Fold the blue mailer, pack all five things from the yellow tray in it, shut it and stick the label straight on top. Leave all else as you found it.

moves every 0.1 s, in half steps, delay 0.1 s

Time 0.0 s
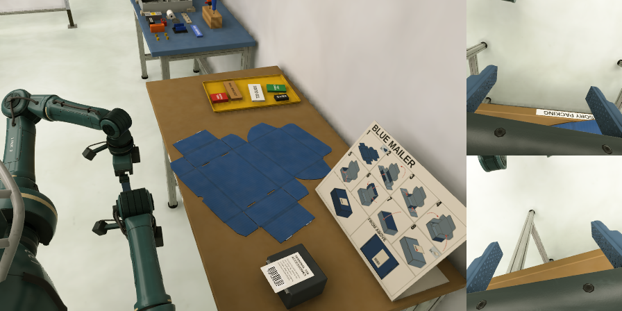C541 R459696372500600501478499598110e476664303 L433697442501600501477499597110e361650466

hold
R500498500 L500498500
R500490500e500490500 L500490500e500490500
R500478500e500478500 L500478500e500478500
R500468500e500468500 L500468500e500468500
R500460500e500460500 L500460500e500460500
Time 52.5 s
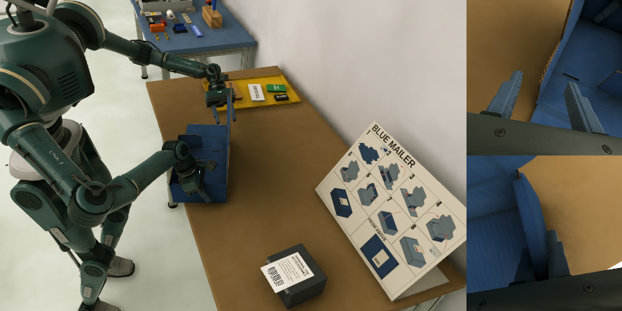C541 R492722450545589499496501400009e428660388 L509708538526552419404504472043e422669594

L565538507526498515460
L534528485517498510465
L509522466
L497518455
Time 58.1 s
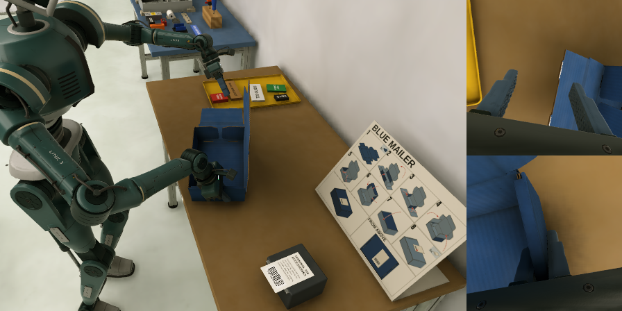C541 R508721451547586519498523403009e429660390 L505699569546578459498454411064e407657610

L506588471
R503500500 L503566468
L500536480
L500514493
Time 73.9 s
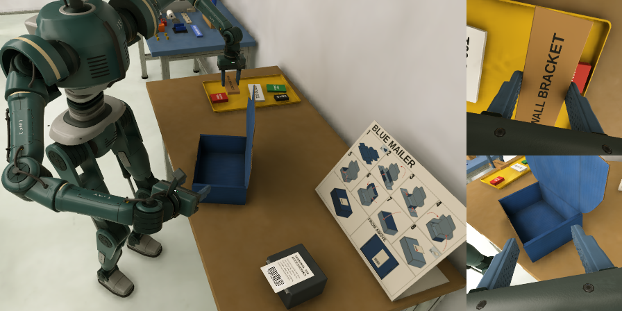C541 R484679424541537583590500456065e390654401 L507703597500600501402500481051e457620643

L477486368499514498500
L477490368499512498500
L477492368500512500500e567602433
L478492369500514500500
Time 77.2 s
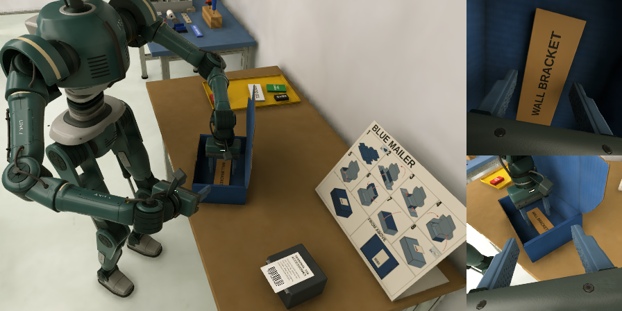C541 R484679424541537583590500456065e390654401 L502713482500600499400500505064e491656557

L476392545503500500500
L460422577
L454456609501500502517e516480603
L459480627
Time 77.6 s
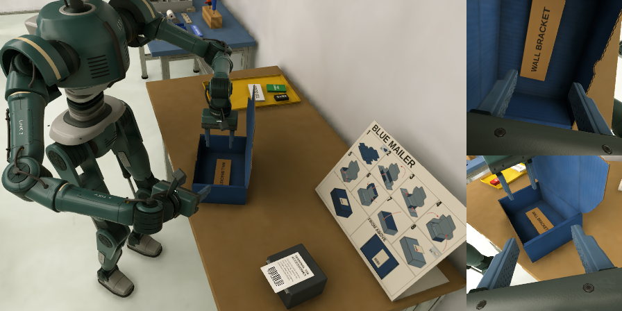C541 R484679424541537583590500456065e390654401 L496693493501600499400501505064e495650570

L476492632501498502500
L491500633502496503500
L511502633502496503500
L530506632501494502500
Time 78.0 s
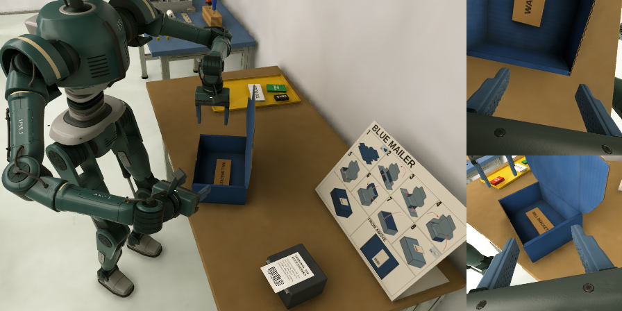C541 R484679424541537583590500456065e390654401 L493691520500600499400501503081e492647598

L545510626501494502500
L559512620501494502500
L568512616501494502500
L570512615500494500500
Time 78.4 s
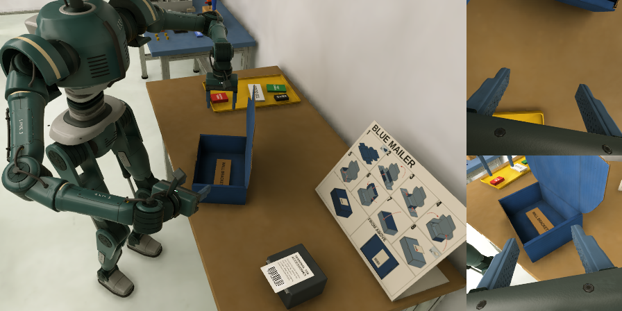C541 R484679424541537583590500456065e390654401 L503693546500600500400500499081e482641620

L570512612500494500500
L571512614502494499500
L571512614502494499500
L571512614
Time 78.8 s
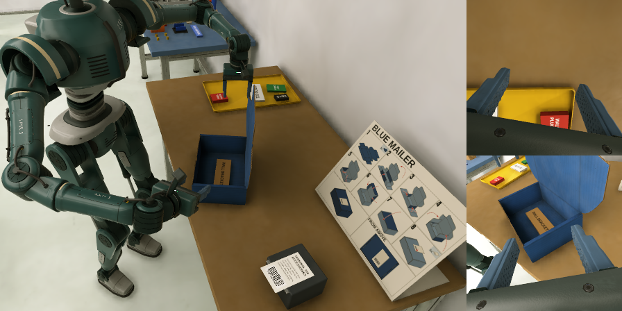C541 R484679424541537583590500456065e390654401 L518695570500600500400500495081e473635631

L569512611500496500500
L570512612500494500500
L568512609500494500500
L562510598502496499500
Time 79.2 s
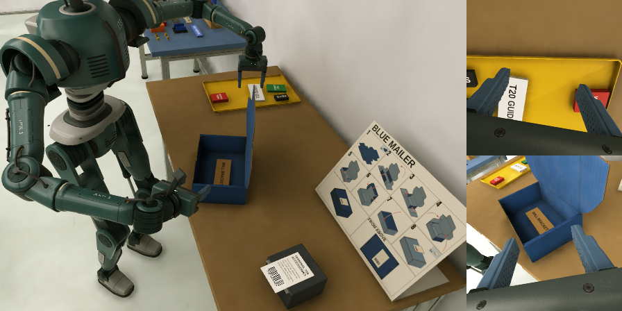C541 R484679424541537583590500456065e390654401 L532698593500600500400499491081e470633634

L546508573502496499500
L525504537
L510500510
hold
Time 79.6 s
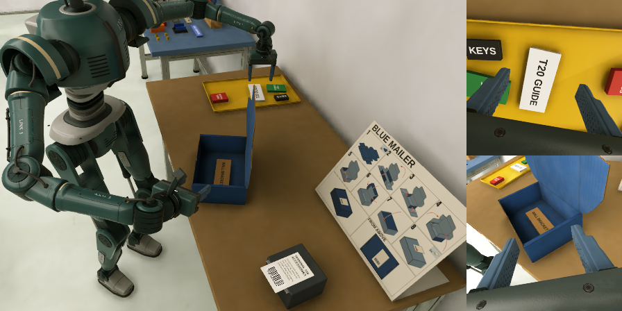C541 R484679424541537583590500456065e390654401 L540699606500600500401500489081e471634633

hold
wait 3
L499500498
hold
hold
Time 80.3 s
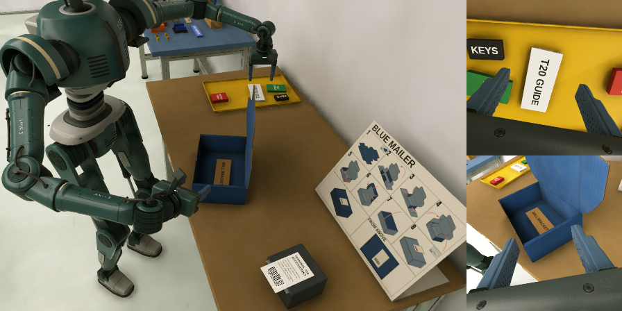C541 R484679424541537583590500456065e390654401 L540699606500600500401500489081e471634633

hold
L495542521
L491582539
L491598542
L496588525
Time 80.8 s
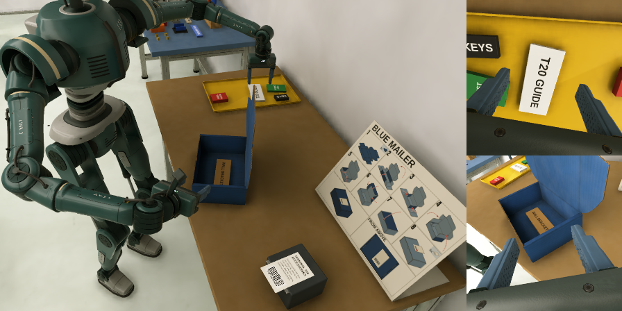C541 R484679424541537583590500456065e390654401 L539710611500600500401500489081e470637633

L497568510
L498550501
L500532500
L502520499e508500494
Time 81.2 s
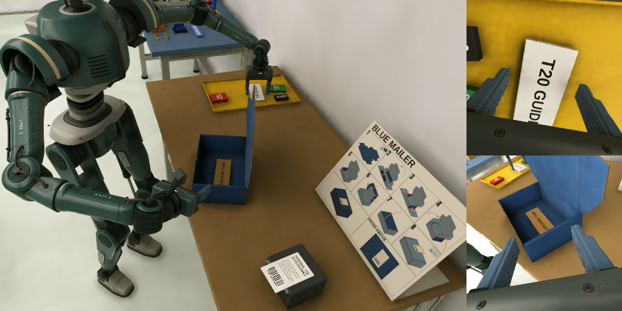C541 R484679424541537583590500456065e390654401 L538723613500600500401500489081e471641631

L500510500500498500500e503496498
L500504500500498500470
hold
hold
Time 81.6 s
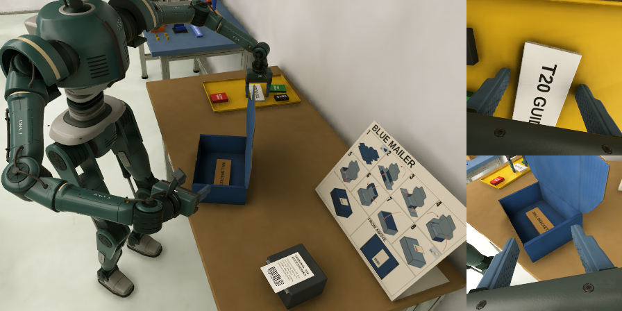C541 R484679424541537583590500456065e390654401 L538724613501600500401501488073e472640631

hold
hold
L498504501
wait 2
L485456479498500501490
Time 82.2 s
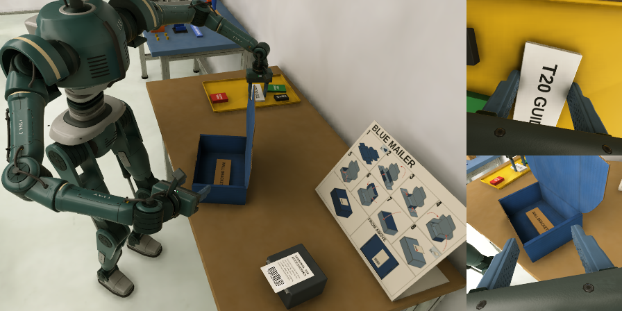C541 R484679424541537583590500456065e390654401 L539724613500600500401501488057e472640631

L468410457498502501500
L457388438500504500500
L447404425500504500500
L438434409500506500500
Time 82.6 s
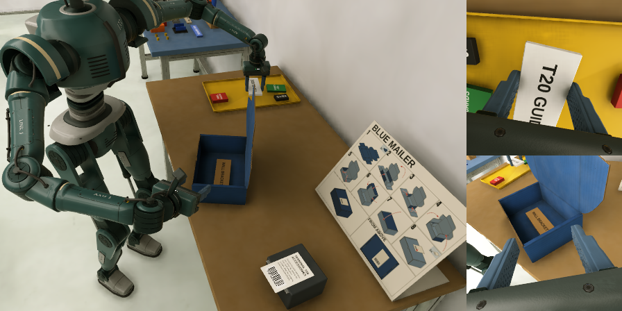C541 R484679424541537583590500456065e390654401 L532708604500600500400500490057e467632636

L431460397500506500500
L424478390500506503500
L425484389498506501500
L424488387500506500500
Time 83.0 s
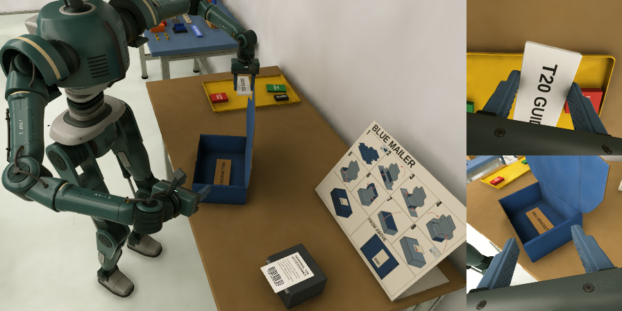C541 R484679424541537583590500456065e390654401 L517700582500600500400500494057e468633636

L424488390500506500500
L424488390500506500500
L429490391500508500500e550536446
L439492383e562540422
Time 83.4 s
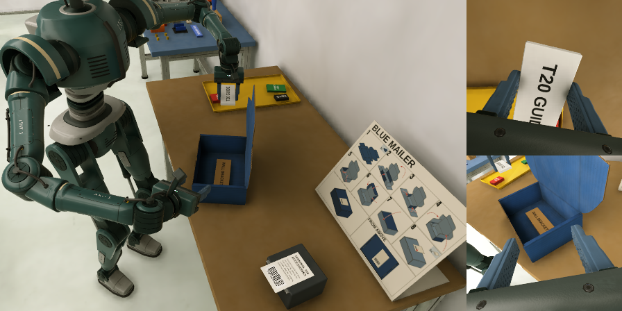C541 R484679424541537583590500456065e390654401 L500698556501600500400501500057e476640627

L451492377500506500500
L468494372500508500500
L481498370
L490500366498504501500
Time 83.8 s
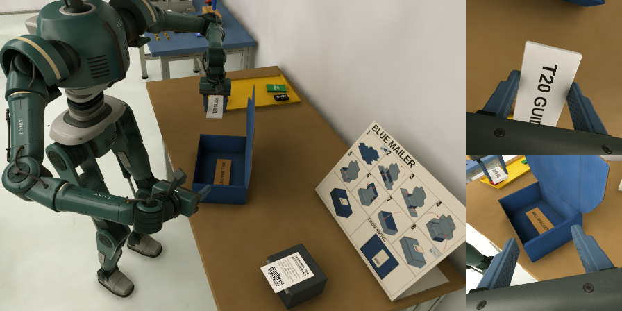C541 R484679424541537583590500456065e390654401 L492697530500600500400500504057e489649604

L496500366
L501498367
L510496368
L525496369499500498500
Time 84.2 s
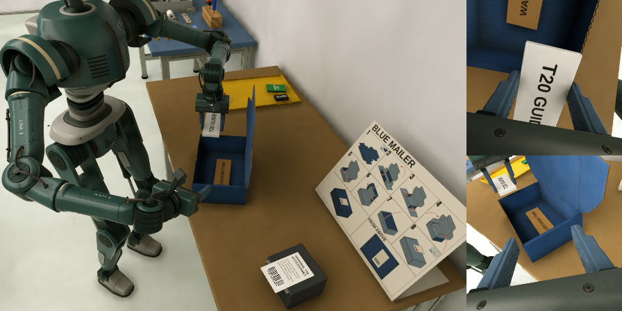C541 R484679424541538583590500456065e390654401 L492697505499600500400499505057e494652575

L539502374
L543528386
L540558406
L527584443
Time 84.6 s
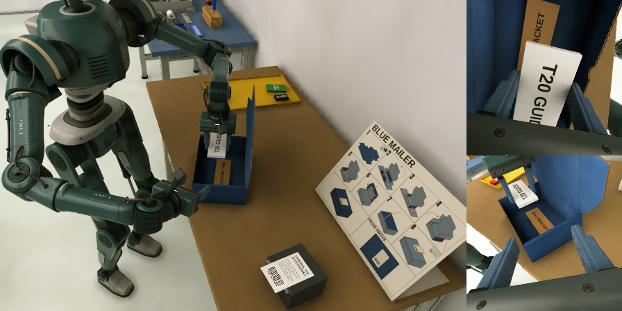C541 R484679424541537583590500456065e390654401 L499700480499600501400499505057e492651552

L512592476
L505580496
L504558502
L502534503
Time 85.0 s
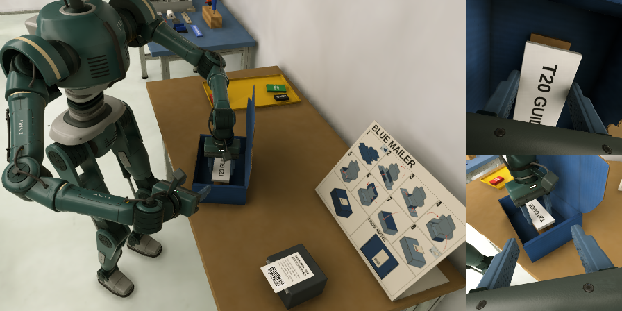C541 R484679424541537583590500456065e390654401 L502717475500600500400500505057e488657548

L501522502
hold
hold
hold
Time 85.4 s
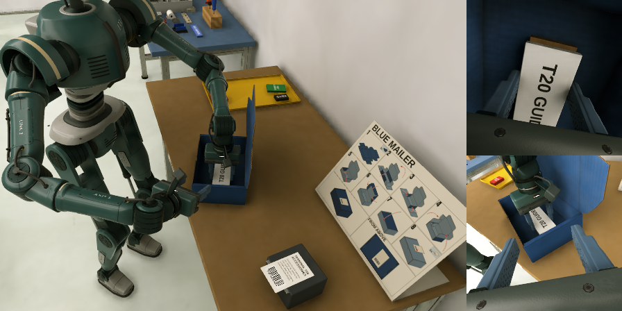C541 R484679424541537583590500456065e390654401 L502721475500600500400500505057e487658548

L501500502500500500513
hold
hold
hold
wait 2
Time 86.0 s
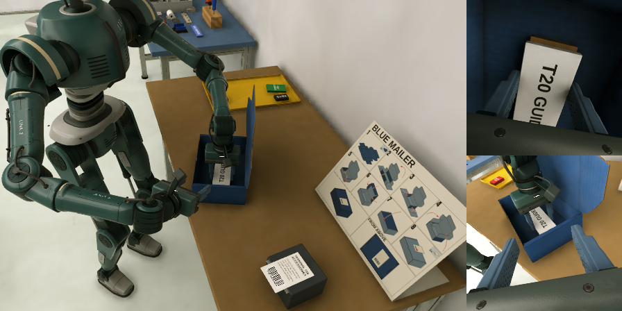C541 R484679424541537583590500456065e390654401 L502721475500600500400500505066e487658548

hold
hold
L500472500
L500420500
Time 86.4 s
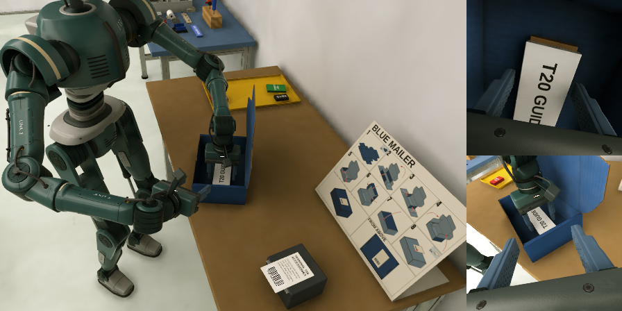C541 R484679424541537583590500456065e390654401 L502719475500600500400500505070e488657548

L495384514
L483384537
L472414570
L462456600
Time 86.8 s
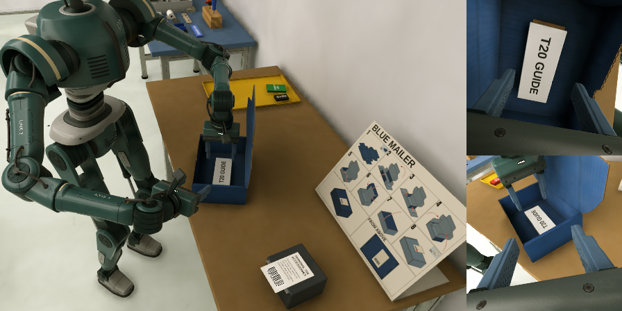C541 R484679424541537583590500456065e390654401 L499697482501600499400501505070e494649557

L459488622e509516613
L463502632
L478504635501498502511
L492504635501496502500
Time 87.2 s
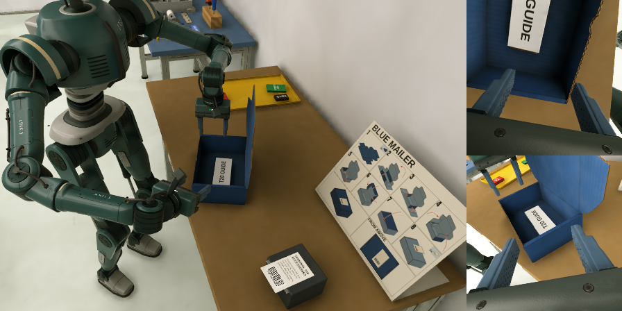C541 R484679424541537583590500456065e390654401 L492695508501600499400501504072e494651583

L510504632499486498500
L525506628494468495500
L543508625490454490500
L558508619489450488500
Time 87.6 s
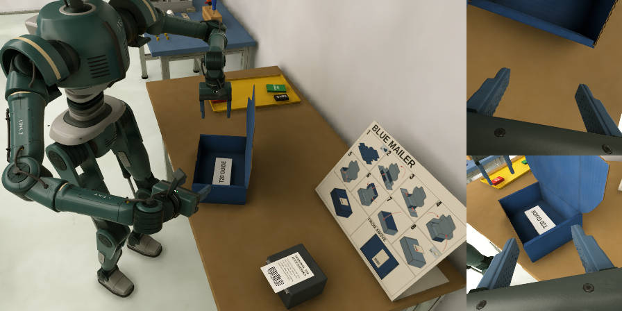C541 R484679424541537583590500456065e390654401 L497696535506600495401505484081e485647612

L567510615489450488500
L571510614487450489500
L572510611487450489500
L572510611488450487500
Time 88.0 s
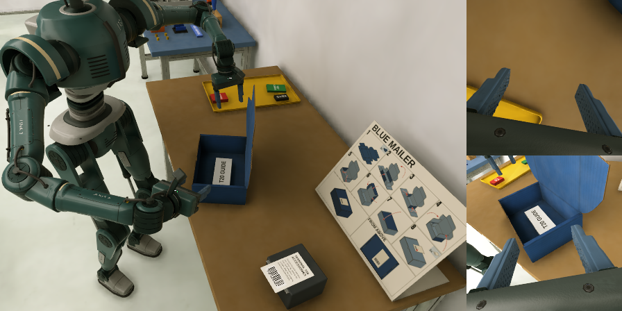C541 R484679424541537583590500456065e390654401 L512698559517598490414510450081e471637632

L572510611488450487500
L573508613488450487500
L573508613488450487500
L572510611489450488500
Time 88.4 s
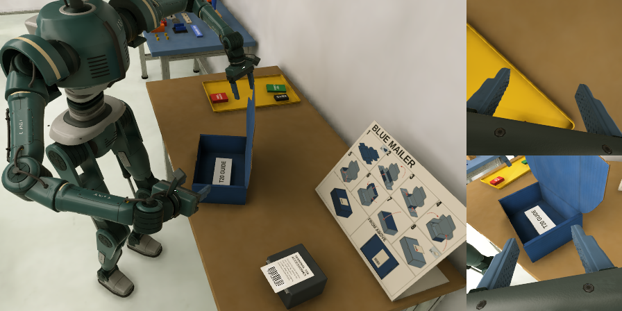C541 R484679424541537583590500456065e390654401 L527699582530595490439511422081e461627640

L573510613489450488500
L572510611488450487500
L573510613489450486500
L572510611488452487500
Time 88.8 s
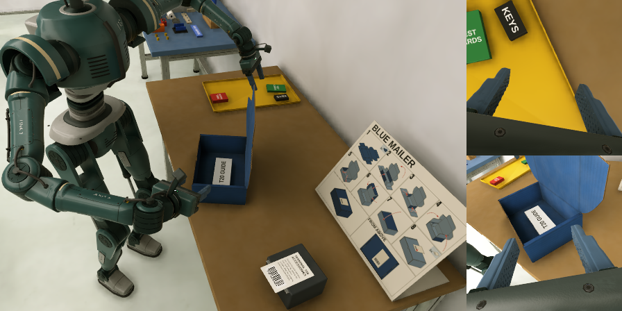C541 R484679424541537583590500456065e390654401 L542701606541591495472508404081e458624642

L570510608489452488500
L564508600489454488500
L551506576493464490500
L532504546495480494500
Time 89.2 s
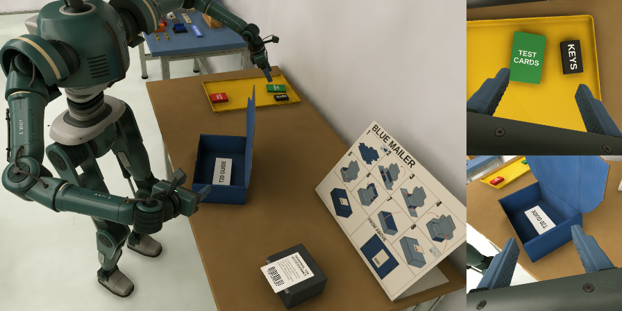C541 R484679424541537583590500456065e390654401 L555703627549587502503501400081e460627641

L515502517499492498500
hold
hold
hold
